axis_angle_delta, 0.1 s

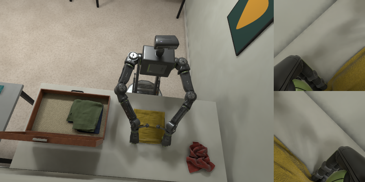R 695 -123 18, 0 -1 -100, 99 14 0, 2, tips 15 33 125, 21 51 126, 4 50 126, -13 47 122, -28 49 109. L 695 113 17, 0 -1 -100, -99 11 0, 2, tips 13 -33 125, 22 -50 125, 4 -50 125, -12 -47 122, -27 -49 110. Base. Camera 952 -244 1516, -44 6 -90, -7 99 10

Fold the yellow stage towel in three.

right position: -0.1 -0.1 -0.4; rotation: -0.66 0.75 -0.03 0.2; gripper: 0.0; thumb: 0.3 3.2 -1.3; index: -0.2 -1.5 -0.7; middle: 0.1 -0.6 -0.5; ring: 0.0 0.0 0.0; little: 0.0 0.0 0.0
left position: 0.0 0.0 -0.3; rotation: 0.76 0.61 -0.21 0.2; gripper: 0.0; thumb: 0.6 -3.8 -1.8; index: -0.3 2.1 -1.0; middle: 0.1 1.0 -0.5; ring: 0.0 0.0 0.0; little: 0.0 0.0 0.0
base: 0.0 0.0 0.0
